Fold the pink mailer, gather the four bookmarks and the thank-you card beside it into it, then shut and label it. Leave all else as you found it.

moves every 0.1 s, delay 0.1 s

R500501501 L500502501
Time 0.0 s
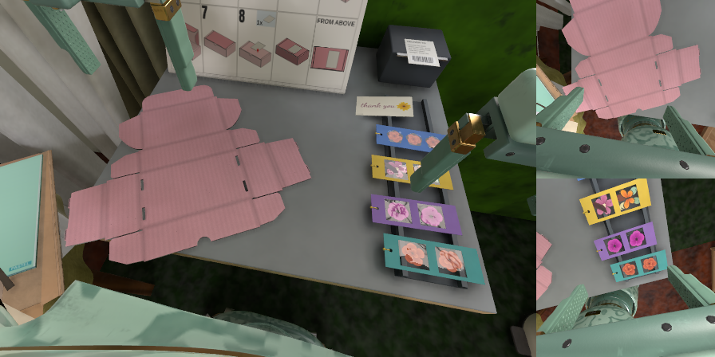C560 R554557278499600500598501479110e621522260 L462543307501600500598499479110e392500294

B498503501
B491510503
R499501501 L499501501 B483519506
B477526509
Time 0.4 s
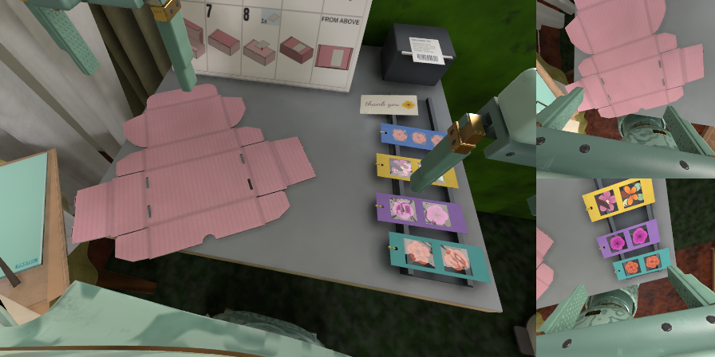C560 R553557278499600500598501479110e621522260 L462543306500600500598500480110e391500294

B473531511
B471533511
B472532510
B476528509
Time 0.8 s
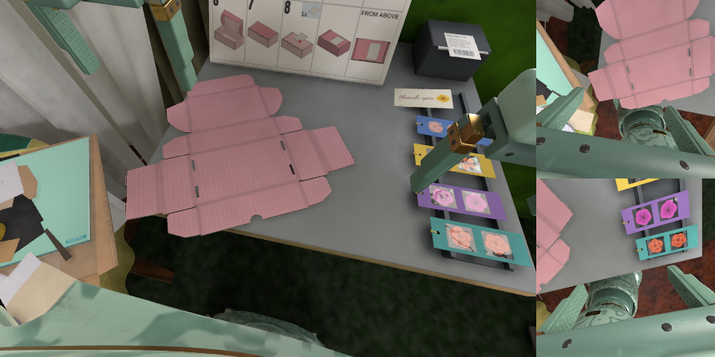C560 R554557278499600500598501479110e621522260 L462543307501600500598499479110e392499294

B483521507
B490512504
hold
hold
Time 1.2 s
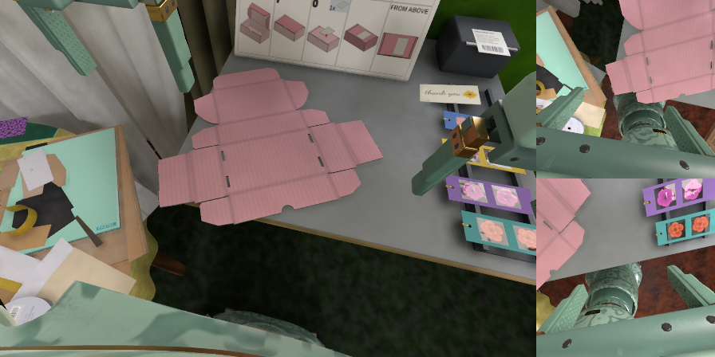C560 R553557276500600500598500479110e621521258 L462542305501600501598499479110e391499292

hold
hold
hold
hold
